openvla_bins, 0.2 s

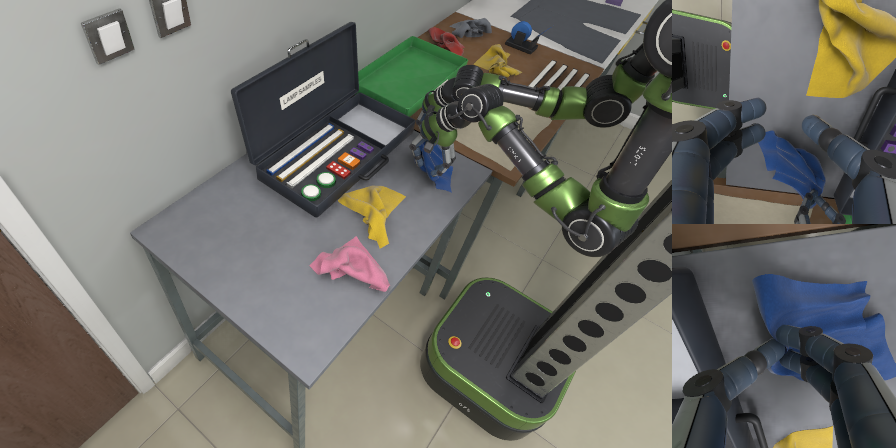R 295 -278 1403, -5 64 77, 76 52 -38, 0, tips 0 -8 144, 12 3 146, -12 3 146. L 242 -153 1153, -6 63 77, -83 -46 31, 29, tips 0 24 146, 12 -23 147, -12 -22 146. Base. Camera 1761, 5 -63 -77

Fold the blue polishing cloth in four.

125 127 133 128 128 128 0 128 128 128 128 128 128 128 128 128 128 128 128 128 128 128 58 128 128 128 128 128 128 128 128 128 128 128 128
